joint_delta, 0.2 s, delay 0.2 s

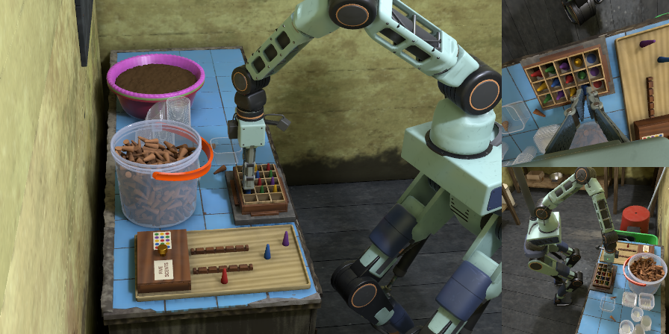R joints 11 50 -38 106 46 41 -54, 399 -304 81, 0 1 -100, 37 93 1, 7. Torso joints 265. Base. Camera 1174 1014 1109, -43 -72 -54, -87 49 3

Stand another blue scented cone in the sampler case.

R507510510498507491495513 B500500500
